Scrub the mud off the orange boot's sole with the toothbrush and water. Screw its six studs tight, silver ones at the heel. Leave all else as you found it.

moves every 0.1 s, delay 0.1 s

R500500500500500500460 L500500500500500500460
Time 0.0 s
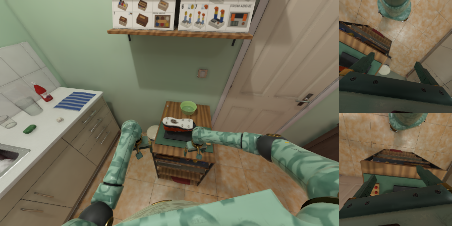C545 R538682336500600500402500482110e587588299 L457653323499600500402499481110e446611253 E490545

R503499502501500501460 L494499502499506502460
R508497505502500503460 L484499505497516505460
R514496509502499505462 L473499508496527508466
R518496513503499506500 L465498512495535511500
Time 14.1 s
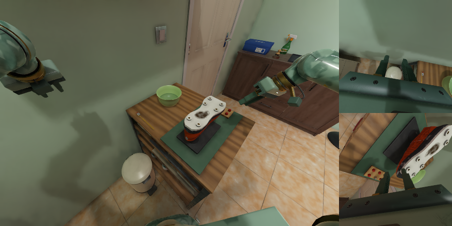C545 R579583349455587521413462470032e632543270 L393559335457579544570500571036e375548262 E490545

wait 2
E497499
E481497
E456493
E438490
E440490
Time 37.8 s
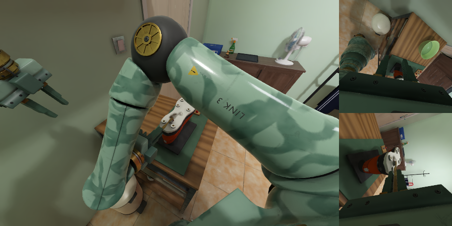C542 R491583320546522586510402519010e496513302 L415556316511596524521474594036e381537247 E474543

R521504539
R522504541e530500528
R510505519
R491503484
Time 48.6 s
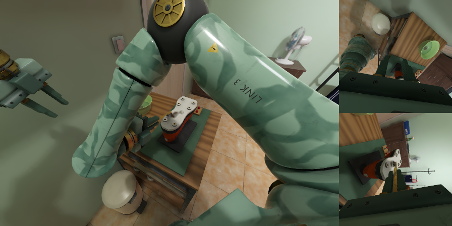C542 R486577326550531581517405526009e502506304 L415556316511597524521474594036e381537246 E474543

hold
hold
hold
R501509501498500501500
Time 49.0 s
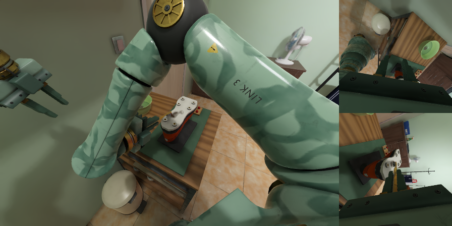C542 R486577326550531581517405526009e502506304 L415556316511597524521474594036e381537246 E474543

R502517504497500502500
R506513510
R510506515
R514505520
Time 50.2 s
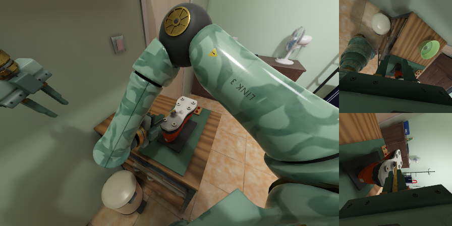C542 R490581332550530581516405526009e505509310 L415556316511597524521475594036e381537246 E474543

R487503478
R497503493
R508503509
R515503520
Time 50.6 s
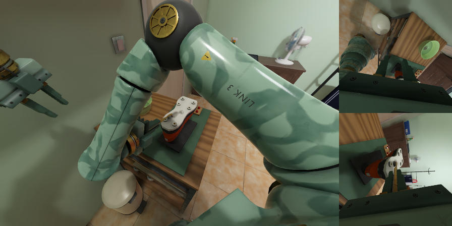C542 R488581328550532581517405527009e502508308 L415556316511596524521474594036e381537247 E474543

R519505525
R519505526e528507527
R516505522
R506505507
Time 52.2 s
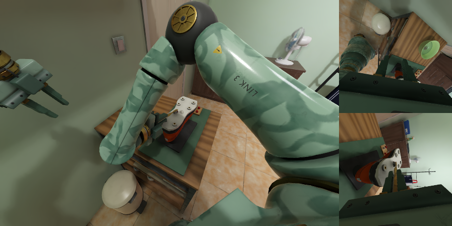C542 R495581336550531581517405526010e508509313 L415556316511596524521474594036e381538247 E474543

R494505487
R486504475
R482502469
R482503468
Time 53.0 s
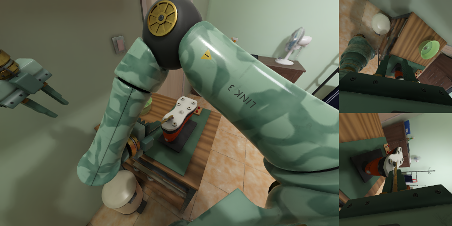C542 R489581326550532581517405527009e502508306 L415556316511596524521474594036e381538247 E474543

R520504527
R520505528e530506529
R518505526e530508528
R513505517
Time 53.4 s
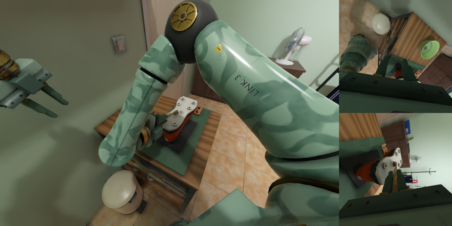C542 R495581334550532580517405527009e508508313 L415556316511596524521474594036e381538247 E474543

hold
hold
hold
R496504492
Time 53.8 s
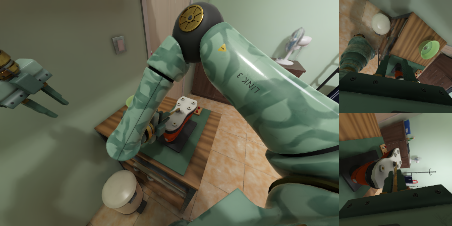C542 R497581337550532581517405527009e512509316 L415556316511596524521474594036e381538247 E474543

R490504482
R485503473
R483502470
R483503470
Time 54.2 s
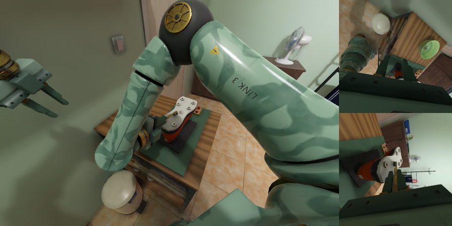C542 R492581330551531581516405526010e505508310 L415556316511597524521474594036e381538246 E474543

R486503476
R499503496
R513503517e523502525
R522504530e532506534
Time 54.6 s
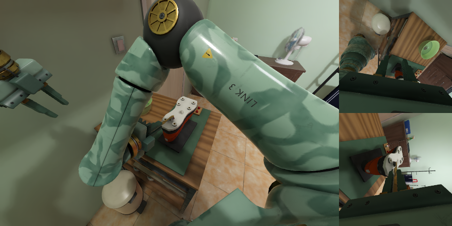C542 R491581326550532581517405527009e503507308 L415556316511596524521474594036e381538247 E474543

R526504535
R525505535
R522505531
R508505509
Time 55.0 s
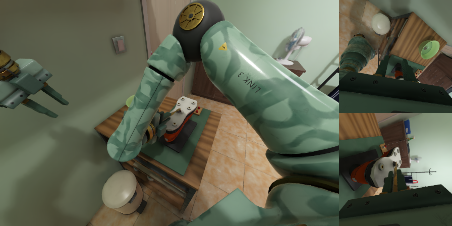C542 R498581338550531581517405527010e512508315 L415556316511596524521474594036e381538247 E474543

R492505484
R481504468
R477503461
R478503462e481500482
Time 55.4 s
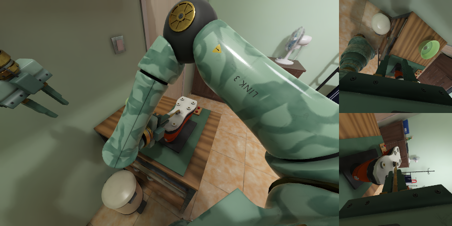C542 R494581329551530581516405525010e504507309 L415556316511597524521474594036e381538247 E474543

R481503468e484501484
R496503491e501502502
R512503515
R522504531
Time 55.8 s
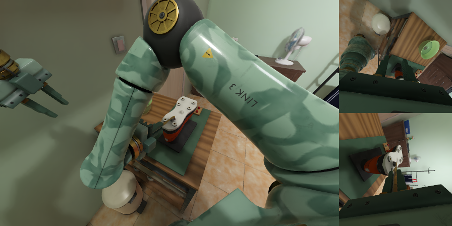C542 R492581325550532581517405527010e503507308 L415556316511596524521474594036e381538247 E474543

R526504537
R526505537
R523505532
R509506509e516504513
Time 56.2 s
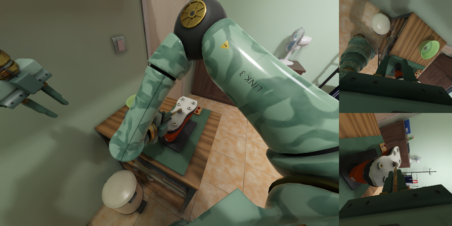C542 R501581339550532581517405527010e515508318 L415556316511596524521474594036e381538247 E474543

R493506484e491502495
R482504469e478500484
R477502462e479497482
R478503463e481498482
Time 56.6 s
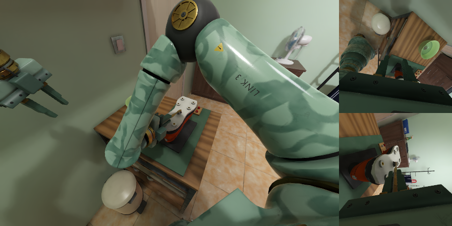C542 R496581331551530581516405526010e508507312 L415556316511597524521474594036e381538246 E474543

R482504469e482500482
R496504492e502500502
R511503514e521502522
R522503529e533504533
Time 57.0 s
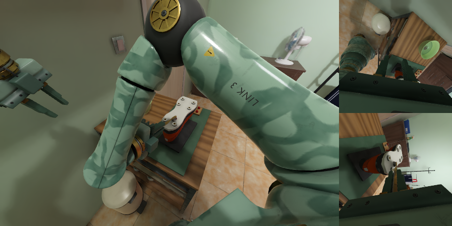C542 R492581324550531581517405527009e501507305 L415556316511596524521474594036e381538247 E474543

R526504535
R525505536
R522505531
R512505514
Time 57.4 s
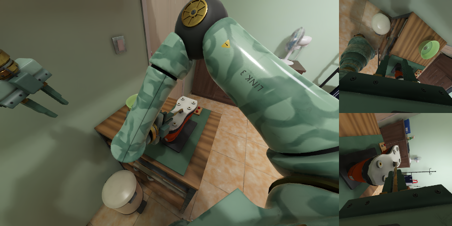C542 R502581338550532580517405527010e515507317 L415556316511596524521474594036e381538247 E474543

R500505496
R493504486
R490503479
R489503477
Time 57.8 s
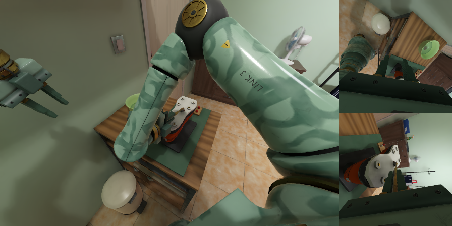C542 R501581335550530581516405526009e512507315 L415556315511597524521475594036e381537246 E474543

R490503480
R497503491
R504503503
R509503509e519504517
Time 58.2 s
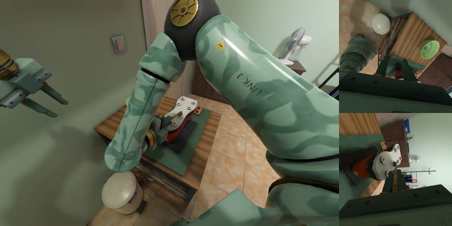C542 R499581331550532581517405527009e509506312 L415556316511597524521474594036e381538247 E474543

R512504514e521504518
R514505516e521505517
R513505515e521504516
R509504510e517504513
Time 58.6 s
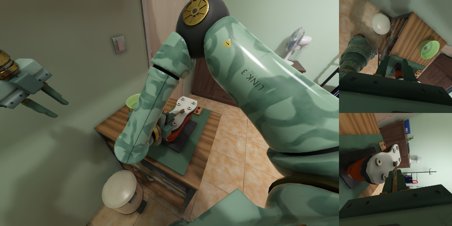C542 R502581336549531581517405527009e513507316 L415556316511596524521474594036e381538247 E474543

hold
hold
hold
R501505496
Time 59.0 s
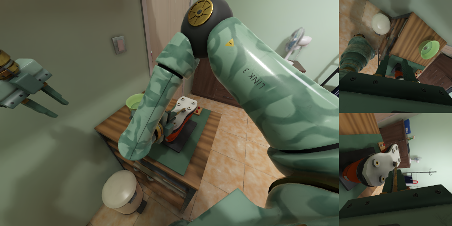C542 R503581337549532581517405527009e515507317 L415556316511596524521474594036e381538247 E474543

R499505491
R497504487
R495503483
R494503483
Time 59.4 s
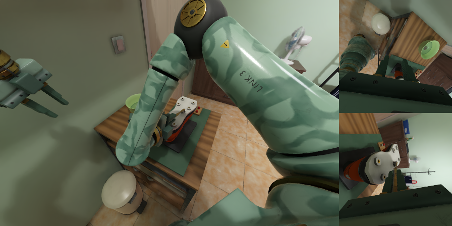C542 R502581333550531581516405526009e511507314 L415556316511597524521474594036e381538246 E474543

R494503484
R496503489
hold
hold
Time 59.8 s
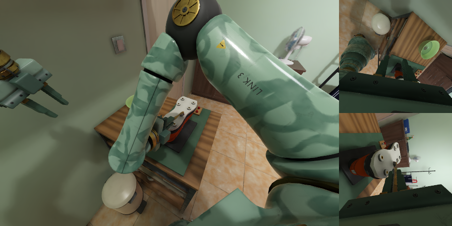C542 R500581330550531581516405526009e508506311 L415556316511597524521474594036e381538246 E474543

hold
R498486499496501505500
R495470504495503510500
R489464521496506519500e548481518
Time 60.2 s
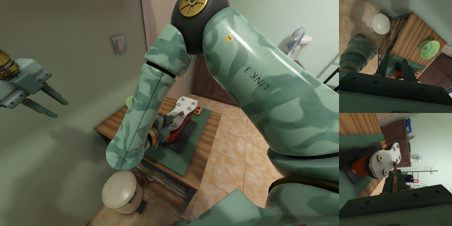C542 R499575331549538578524408530009e515500313 L415556316511597524521474594036e381538246 E474543

R482469538497508527500
R477474549497509532500
R473479552497510534500
R468485553497510534500
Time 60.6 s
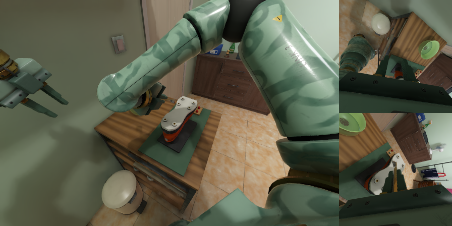C542 R491564346539560570560426530009e532501321 L415556315511597524521474594036e381537246 E474543

R464492552497510534500
R458503551497509532500
R455513546498508529500
R451520541499507526500
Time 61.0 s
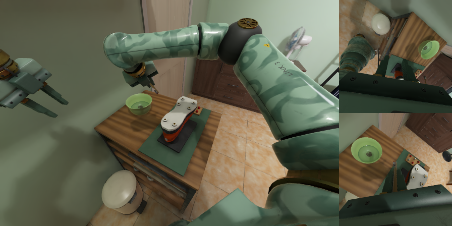C542 R473564371514579560593469519009e537519331 L415556316511597524521474594036e381537246 E474543

R450525538499506524500
R454530535499505522500
R460534530499504519500
R473538521500503512500
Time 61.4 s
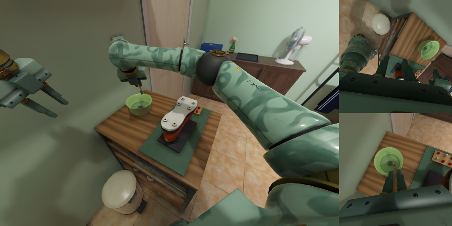C542 R456574385496582557599497512009e529530331 L415556316511597524521474594036e381537246 E474543

R484542513501501506500
R491545508501500503500
R495546505
R497547505
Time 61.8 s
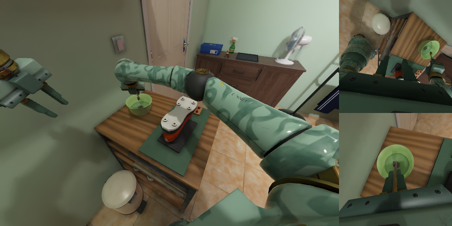C542 R450592391490582557599506509009e521542328 L415556316511597524521474594036e381537246 E474543

R496546504
R497540504
R496532501
R490518493
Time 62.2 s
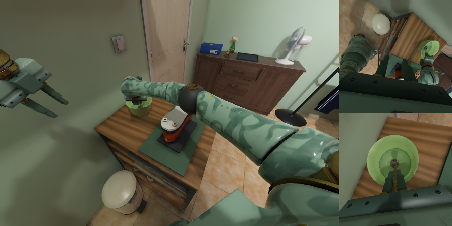C542 R449612394490582557599506509009e515554324 L415556316511597524521474594036e381537246 E474543

R486506488
R496499496
R510499508e506496504
R519500516
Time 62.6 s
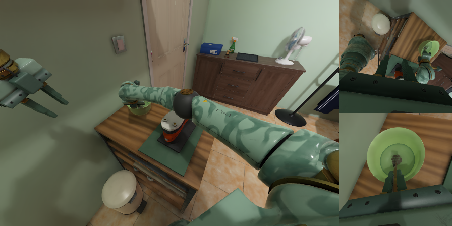C542 R447613392490582557599505509009e513555322 L415556316511597524521474594036e381537246 E474543

R517499515
R503499502
R489499489
R482499482
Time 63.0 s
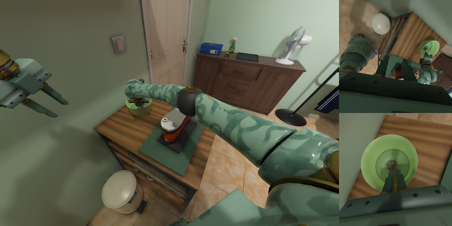C542 R450613395490582557599506510009e514554323 L415556316511597524521474594036e381538246 E474543

R484500484
R497500497
R511499510
R519499517
